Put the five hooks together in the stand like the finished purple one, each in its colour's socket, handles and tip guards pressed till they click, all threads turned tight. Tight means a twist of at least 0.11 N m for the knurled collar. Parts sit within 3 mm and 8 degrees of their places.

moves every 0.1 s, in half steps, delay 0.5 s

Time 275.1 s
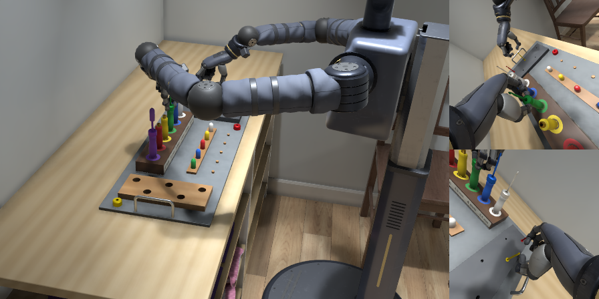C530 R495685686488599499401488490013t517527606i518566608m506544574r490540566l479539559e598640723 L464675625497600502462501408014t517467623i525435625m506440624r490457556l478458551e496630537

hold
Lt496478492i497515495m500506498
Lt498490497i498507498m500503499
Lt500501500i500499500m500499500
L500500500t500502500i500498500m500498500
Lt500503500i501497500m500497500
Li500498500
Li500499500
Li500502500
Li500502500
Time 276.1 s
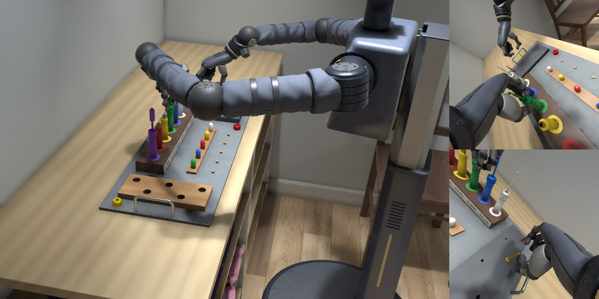C530 R495685686488599499401488490013t517527606i518566608m506544574r490540566l479539559e598641723 L465675625497600502462501408018t517469624i525433625m505439624r490457556l478458551e496630536

hold
hold
R503520498t500505500i500495500 L503488500t499507500i500494500m500493500r500501502l500501501
R505540497 L504472499498502501500t499509501i499492500m501491501r500502504l500502503
R503544498i500495500 L503452500m501491501r500501503l501502506
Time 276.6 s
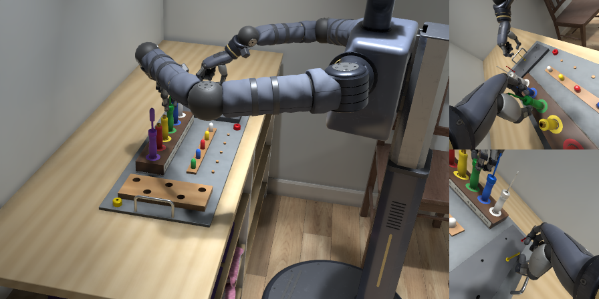C530 R495685686488599499401488490013t517527606i518566608m506544574r490540566l479539559e598641723 L465675625497600502462501408021t517471624i525433625m505436624r490457556l478458551e496630537

R500534500t500502500i501495500 L501436502t499504501r500501506l501501503
R500522500i501495500 L503430500t499502500l501502503
R500512500t500502500i501494499 L499430496499498498500r500500504l501501503
Rt500503500i500494499 L481446477500486500500r500500502e500468483
Rt500504500i500495500 L463466455500470500500r500500502e504478458
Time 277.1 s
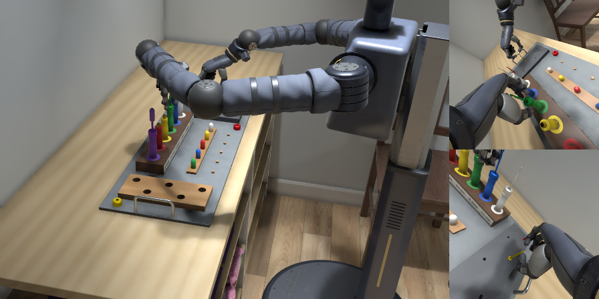C530 R495690685488599499401488490007t517531606i518563608m506544574r490540566l479539559e598643723 L465671625496600501461500408034t516478624i524427625m506429625r490459559l478459553e496627537

Ri500495500 L451490435500458500500l500500501e511492436
Rt500503500 L446512421500448500500l500500501e512500427
Rt500499499i500499499 L448524414500442500500e519502417
Rt501501498i501497497m500500498r500501498l500500499 L455530414500438500500e524504416
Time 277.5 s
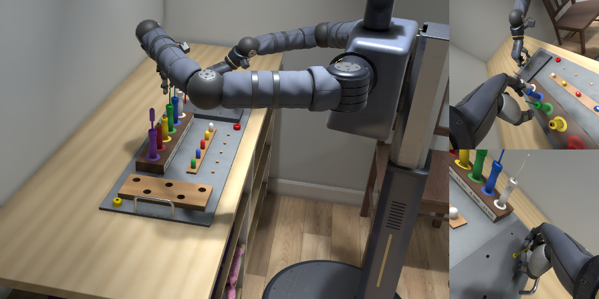C530 R495695686488599499401488490002t517533606i519557608m506544574r490540566l479539559e598644722 L465657624496600501462500407039t515480624i524426625m506426625r490459564l479461558e495621536

Ri501497498m500500497r500500497l500500497 L461536412501434502500e528504416
R503494500t500503499m500500497 L466540411501430502500
R502466499m500500497r500500497l500500497 L473540411500428500500
R499434496m500500497r500500497 L477542410497426500500
